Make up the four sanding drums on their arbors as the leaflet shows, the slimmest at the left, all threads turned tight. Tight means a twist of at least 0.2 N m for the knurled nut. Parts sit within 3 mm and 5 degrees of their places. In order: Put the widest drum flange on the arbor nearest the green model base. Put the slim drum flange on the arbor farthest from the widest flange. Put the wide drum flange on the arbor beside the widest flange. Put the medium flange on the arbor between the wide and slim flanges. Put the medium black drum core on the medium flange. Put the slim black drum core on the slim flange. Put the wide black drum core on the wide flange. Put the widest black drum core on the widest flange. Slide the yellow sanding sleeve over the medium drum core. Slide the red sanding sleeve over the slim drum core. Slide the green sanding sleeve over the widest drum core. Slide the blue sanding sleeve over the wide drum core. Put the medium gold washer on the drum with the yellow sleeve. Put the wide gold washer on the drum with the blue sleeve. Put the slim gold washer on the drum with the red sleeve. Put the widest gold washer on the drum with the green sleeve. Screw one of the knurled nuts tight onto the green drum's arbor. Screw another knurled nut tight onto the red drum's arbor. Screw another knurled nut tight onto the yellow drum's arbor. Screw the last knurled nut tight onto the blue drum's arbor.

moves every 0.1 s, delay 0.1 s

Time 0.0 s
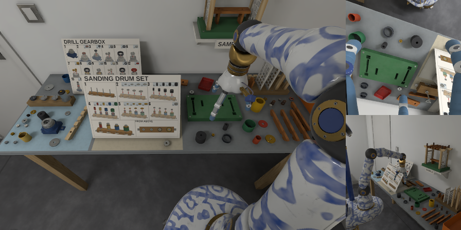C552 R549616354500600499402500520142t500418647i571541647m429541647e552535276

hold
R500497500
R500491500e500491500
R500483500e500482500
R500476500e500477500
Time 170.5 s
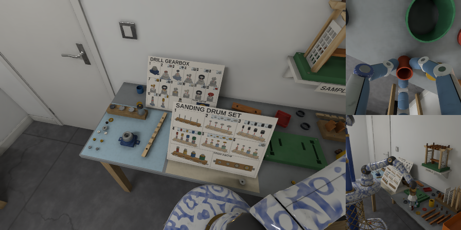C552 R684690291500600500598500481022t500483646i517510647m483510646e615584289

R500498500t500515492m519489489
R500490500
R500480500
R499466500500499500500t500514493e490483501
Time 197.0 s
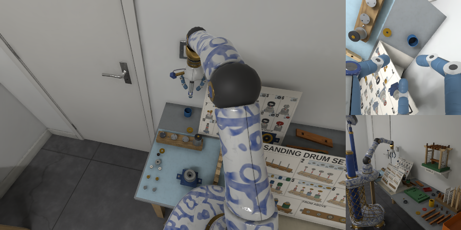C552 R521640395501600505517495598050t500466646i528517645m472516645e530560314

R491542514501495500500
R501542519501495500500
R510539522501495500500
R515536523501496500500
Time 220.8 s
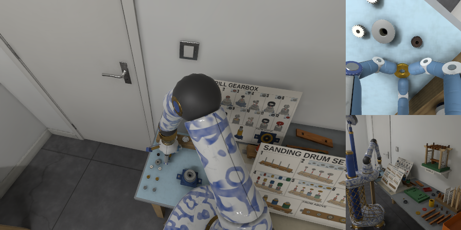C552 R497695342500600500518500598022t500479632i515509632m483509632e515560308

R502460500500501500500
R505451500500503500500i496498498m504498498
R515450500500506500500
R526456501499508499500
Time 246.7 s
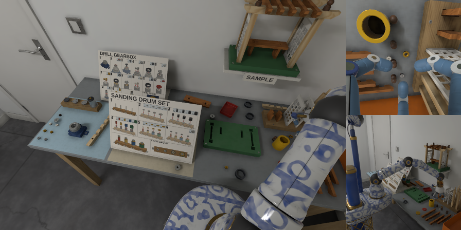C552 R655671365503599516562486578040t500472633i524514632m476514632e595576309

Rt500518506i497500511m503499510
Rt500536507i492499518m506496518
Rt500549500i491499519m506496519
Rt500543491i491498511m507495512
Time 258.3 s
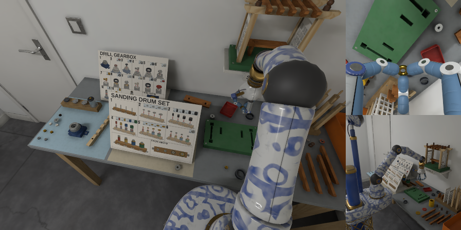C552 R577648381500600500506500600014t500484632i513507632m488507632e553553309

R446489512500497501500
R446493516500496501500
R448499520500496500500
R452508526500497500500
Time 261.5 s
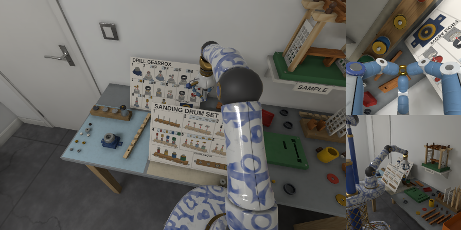C552 R538652400500600500497500600014t500484632i513507632m488507632e540567322

R499500499
R489503498500499500500
R477507496500498500500
R464512493500497500500
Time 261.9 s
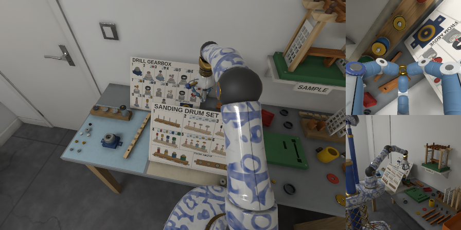C552 R534653399500600500496500600014t500484632i513507632m488507632e537567321

R455515491500497500500
R452516490500497500500
R453516490500497500500
R461513492500497500500i497497498m503497497
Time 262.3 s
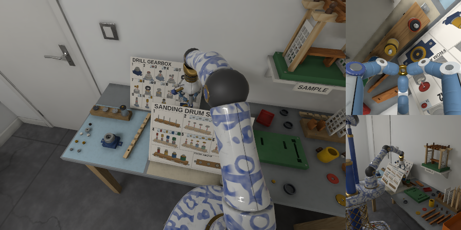C552 R516659395500600500492500600014t500484632i513507632m488507632e528568321

R473509494
R486504497500499501500
hold
hold
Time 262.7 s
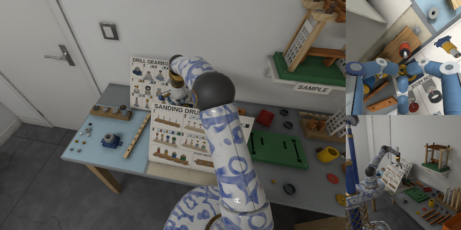C552 R506663393500600500489500599014t500483632i513506632m488506632e525569321

hold
R498511500
R496521501
R496522501
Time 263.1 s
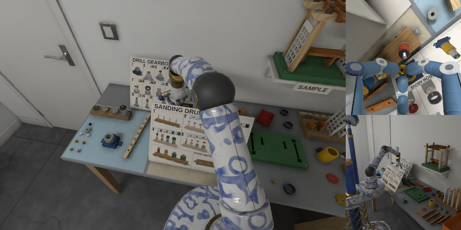C552 R506666393500600500489500599014t500483632i513506632m488506632e524571322

R498517501501500500500
R500514499
R500511500
R500510500
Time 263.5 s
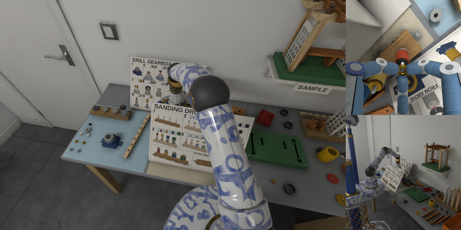C552 R505673393500600500489500599014t500483632i513506632m488506632e524574323

R500510500t500504498m503498499
hold
R500502500
hold
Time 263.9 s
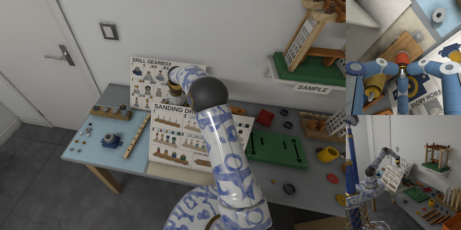C552 R505676394500600501489499599014t500484632i513507632m487506632e523575324

hold
Rt500502499i498499499m501499499
Rt500499500i499500500m501500500
Ri501500500m499501500
Rt500498500i502501500m498501500
Rt500497500i503502500m497502500
Rt500497500i503502500m497502500
Rt500492500i508505500m492505500
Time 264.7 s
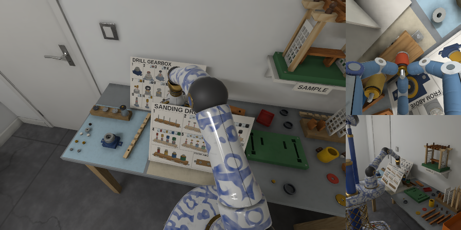C552 R505676394500600500489500599019t500481632i515508632m485507632e524575324

Rt500487502i511507501m488508501
Rt500486506i515509507m485510507
Rt500489506
hold
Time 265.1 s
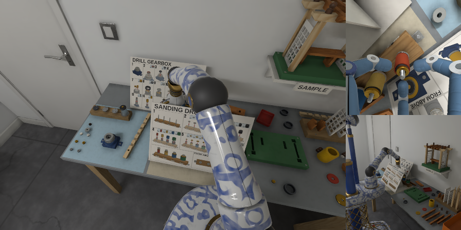C552 R505676394500600500489499599049t500467636i528516636m472516636e523575324

Ri502502501
Rt500499501
Rt500499501m499500500
Rt500500499
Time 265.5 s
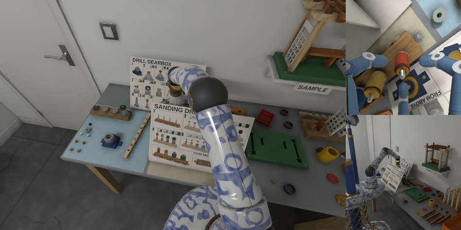C552 R505676394500600501489499599058t500463639i532518638m469518639e523575324

Rt500500499
hold
hold
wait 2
R500494500
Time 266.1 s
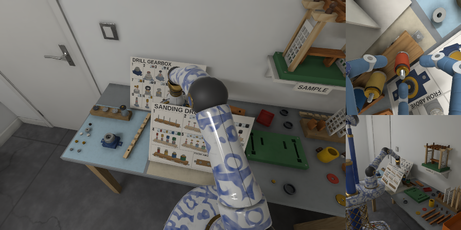C552 R505676394500600501489499599058t500463638i532518638m468518639e523575324

R500485499
R503472499500502500500
R508460499500505500500
R517454498500508500500
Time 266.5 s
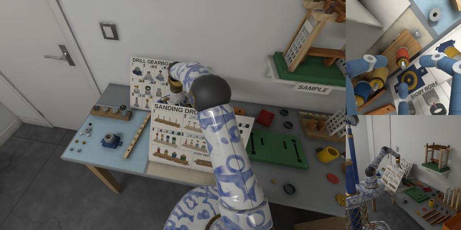C552 R506665393500600501493499600058t500463638i532518638m468518639e525570321

R529456497499509500500
R540461496499510500500
R546466496499511500500
R550469495500511499500
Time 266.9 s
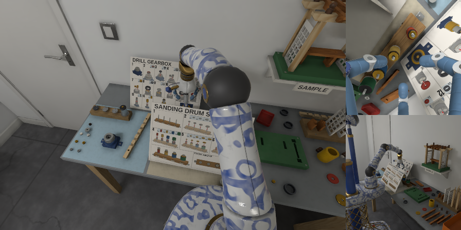C552 R521649392499600501507499600058t500463638i532518638m468518639e532560315

R550471494500511499500
R551474491499511500500
R552477488499511500500
R552480485499511500500
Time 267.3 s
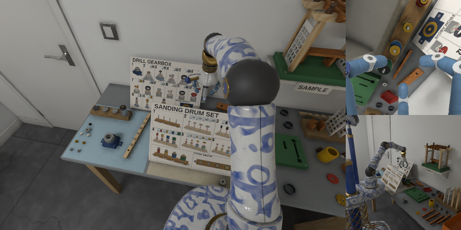C552 R543638389500600501523499597058t500463638i532518638m468518639e540554310

R552482481499511499500
R553484479500511499500
R552487478500511500500
R552489477499511500500
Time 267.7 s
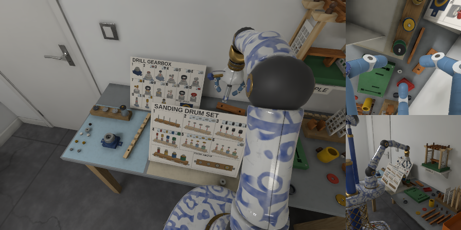C552 R565631381500600501539499592058t500463638i532518638m468518639e548548303

R551489477499511500500
R552489476500512499500
R551490475500511499500
R551493473499511500500
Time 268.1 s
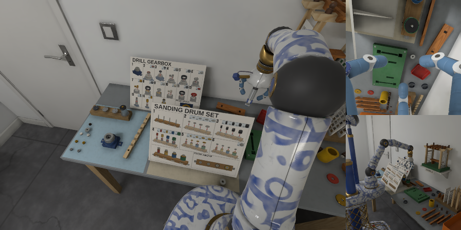C552 R587626371500600501553499585058t500463638i532518638m468518639e555545298

R550498472499511500500
R549504470500511500500
R546510468500511499500
R544515466499511499500
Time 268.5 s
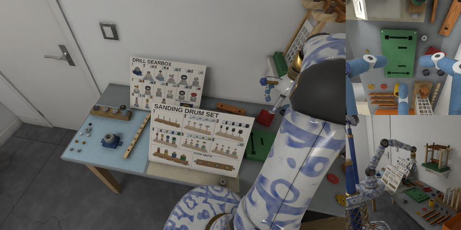C552 R607628358500600501566500575058t500463638i532518638m468518639e561544295

R542520466499511500500e511502499
R540523465500511500500
R539523465500511499500
R540523464500511499500
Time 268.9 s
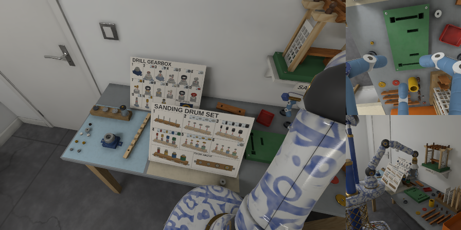C552 R625637344500600500577500563058t500463638i532518638m468518639e567546294

R539523465500511500500
R539523465500511500500
R539524465500511499500
R540524465500511499500
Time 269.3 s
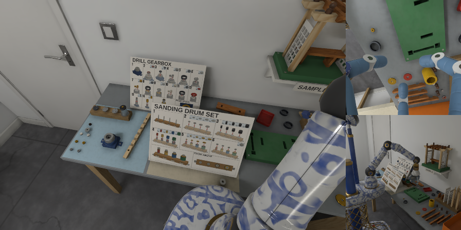C552 R641647329500600501587500550058t500463638i532518638m468518639e576550295

R539523465500511499500
R539522465500510499500
R539523464500511500500
R540523465500511500500
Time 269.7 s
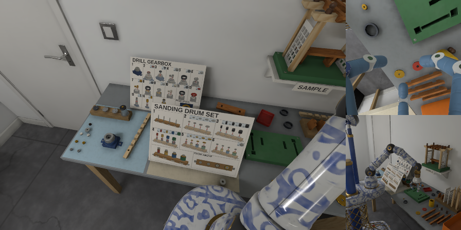C552 R658657314499600501594500535058t500463638i532518638m468518639e589557294

R540524465500511499500
R539523465500511499500
R538523466500511499500
R534521469500509499500
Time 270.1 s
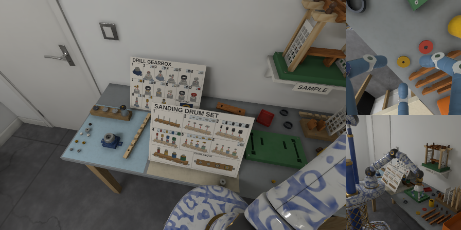C552 R675667300499600500598501520058t500463638i532518638m468518639e603567291

R526516476500507499500
R517509485500505499500
hold
R501501499
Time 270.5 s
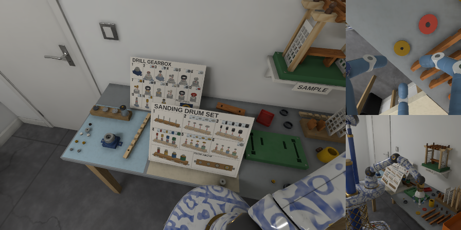C552 R682672293500600500599500512058t500463638i532518638m468518639e610574289

hold
hold
R498512500
R496526499
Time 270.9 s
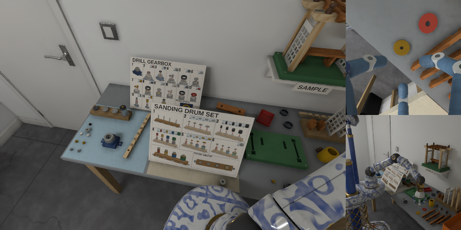C552 R682673293500600500599500513058t500463638i532518638m468518639e610574289

R497538499
R499544499
R500541500
R500533500
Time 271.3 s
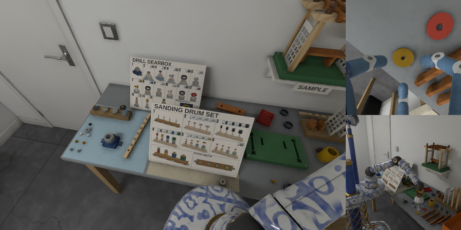C552 R681690293500600500599500512058t500463638i532518638m468518639e614582290

R500522500
R500514500
R500507500
Rt500500501
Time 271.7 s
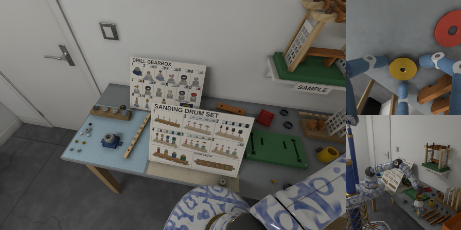C552 R682696293500600500599500512058t500463638i532518638m468518638e616586290

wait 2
R500504500t500504497i496497495m504498495
R500505500t500505495
R500505500i496498495m504498495
R500504500i496498498m504498498
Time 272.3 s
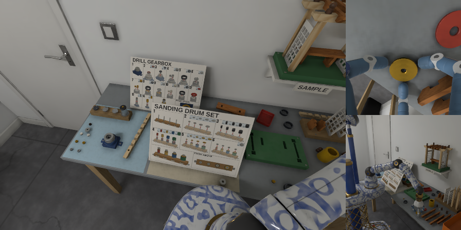C552 R681697293500600500599500512050t500467634i528516634m472516634e616587290

Ri496498499m504498499
R500502500t500501500i496497500m505497500
Rt500503500i496498500m502499500
R500502500t500504500i500501500m499500500
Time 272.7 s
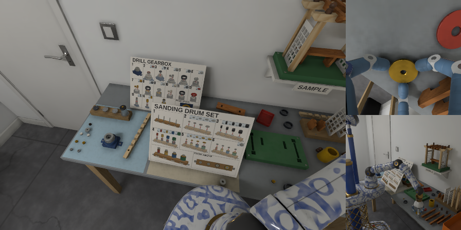C552 R682698293500600500599500512044t500468632i525514632m475514633e616587290

Rm499501500
Rt500499501i498500500m502499500
R500502500t500500501i495497498m506497498
Rt500501500i494497498
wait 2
R499498500
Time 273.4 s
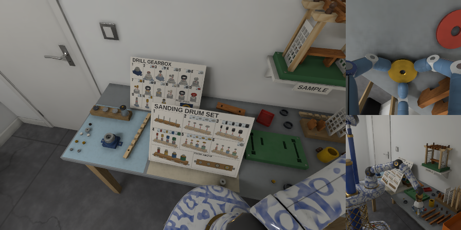C552 R682698293500600500599500512041t500470632i524513632m475514632e616587290

R499492500
R499483500e494490503
R500472500i496498499
R499459501500498500500t500502499m504499499
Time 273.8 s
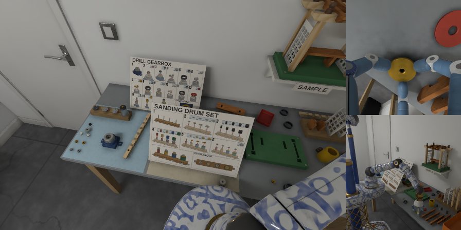C552 R681693293500600500599500513040t500470633i523513632m476513632e614583291

R497449502500497500500
R490447508500494500500
R482450515500492500500
R474456521499491501500
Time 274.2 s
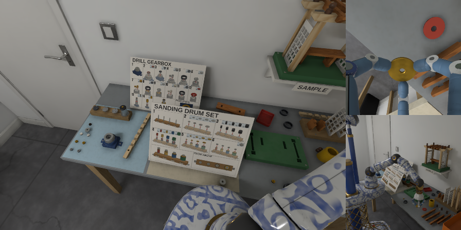C552 R678673295501600501598499519040t500470633i523513633m476514632e605569290

R468463526499491501500
R463470531499491501500
R460475533500491501500i497498498
R459478533500491501500m503498499
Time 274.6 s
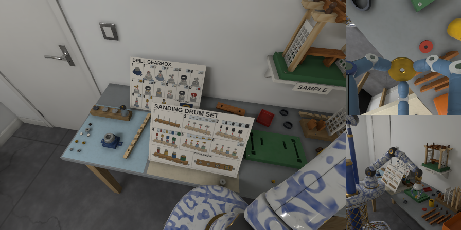C552 R665659306501600500595499531040t500470633i523513633m477514632e592557292

R458479534500491501500
R459480535500491501500
R459481534500491501500m503498498
R459480534500491501500
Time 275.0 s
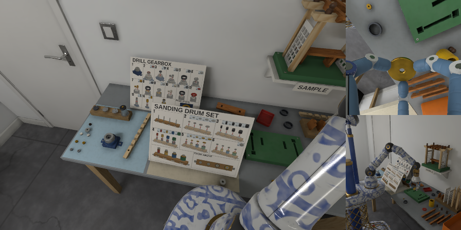C552 R647650320501600501590499544040t500470633i523513632m476513633e578549293

R459480534499491501500
R459480534499491500500
R459481534500491500500
R459481533500491501500
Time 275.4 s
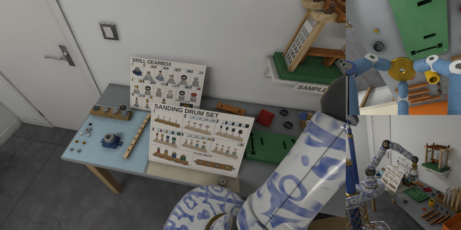C552 R630642334501600500583499555040t500470633i523513632m476513632e568545291

R459481533500491501500
R459480534500491501500
R459480534500491501500
R459481534500491501500
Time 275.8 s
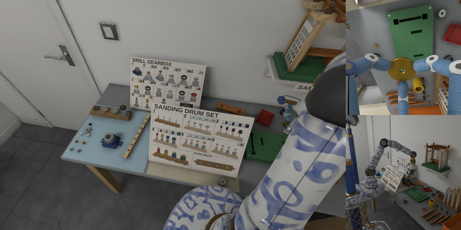C552 R613634348501600500575500566040t500470633i523513632m476513632e561543292

R459483535500491500500
R459488536501491500500t500503498m502497499
R460495538501491501500
R464508538500491501500
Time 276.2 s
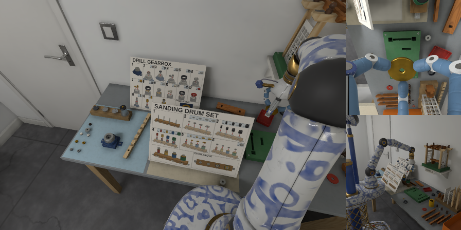C552 R595628363501600500566499575040t500470633i523513632m476513632e556544296

R467521537500491500500
R469532532500491500500e490517526
R470539525501491500500i498497499
R470543517501491500500
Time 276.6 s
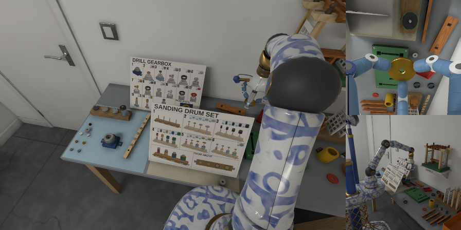C552 R581637377501600499556500583040t500470632i523513632m476513633e552551306

R471543511501491501500
R476536506501493501500
R484525503501495500500
R492513501
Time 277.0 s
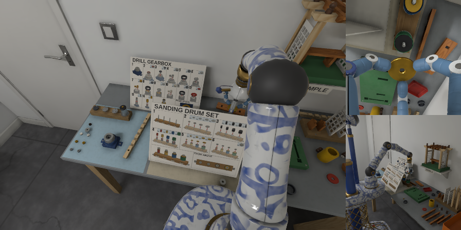C552 R570654381500600500546500589040t500470632i524512633m476512633e549555312

hold
hold
R500499499
R500501500
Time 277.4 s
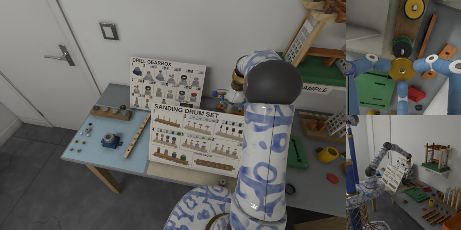C552 R569656382500600500545500589040t500470632i524512633m476512633e549555312

R499511500
R499523500
R500530500
R500531499
